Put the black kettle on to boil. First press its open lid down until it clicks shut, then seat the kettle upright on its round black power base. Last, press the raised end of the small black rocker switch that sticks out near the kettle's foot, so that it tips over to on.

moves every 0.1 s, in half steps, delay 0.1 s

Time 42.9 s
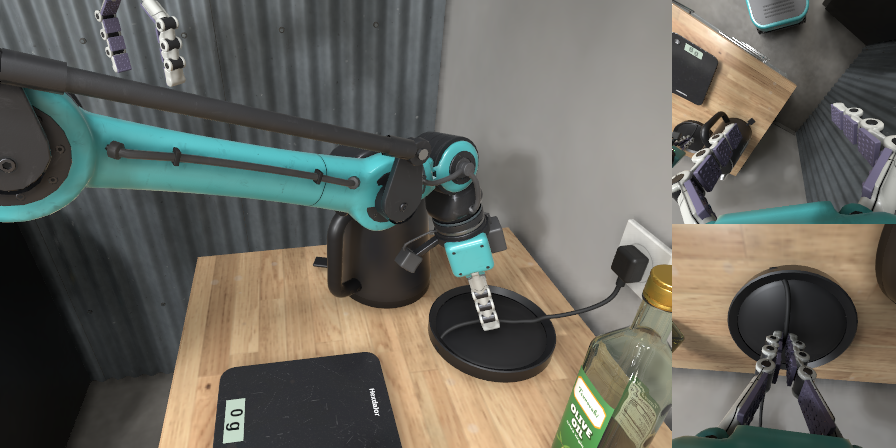C533 R553621375534594498506500600005e443529325 L435543415500600500421500561116e341478360

hold
hold
hold
hold
R499498508500492500500
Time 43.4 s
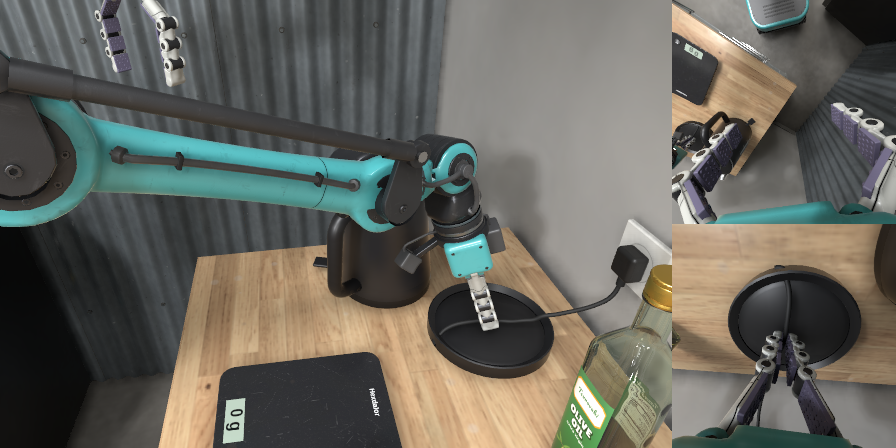C533 R553622375534594498506500600005e443529325 L435543415500600500421500561116e341478361

R497496516500482500500
R499496522500474498500
R498496526500470498500
R498496526500468498500
R498496526500468498500
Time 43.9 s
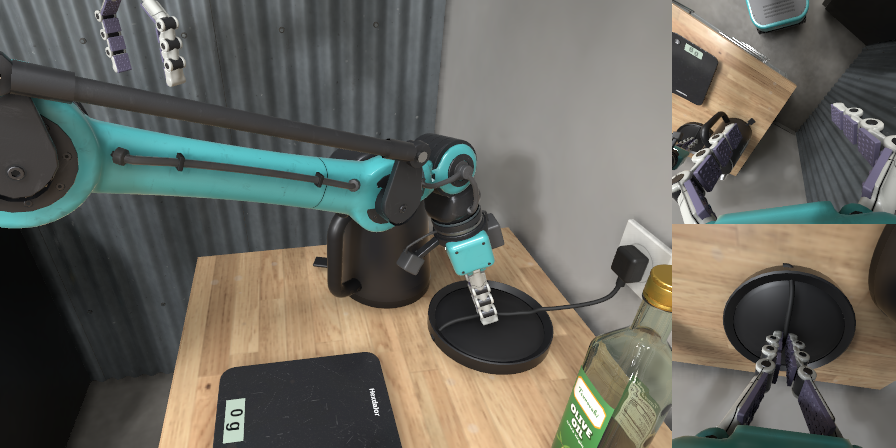C533 R553622379535594503489500599005e443530325 L435543415500600500421500561116e341478360

R498496526502468498500
R498496524502472498500
R497496518502480500500
hold
R495496505
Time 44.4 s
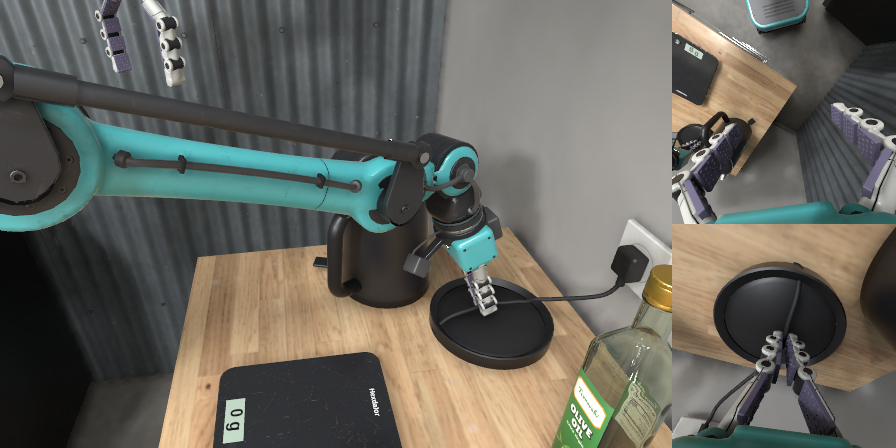C533 R554621383535593510473500596006e443530325 L435543414500600500421500561116e341478360

hold
hold
R494494501500502500516
R496492499500506500526
R499492496500516502500
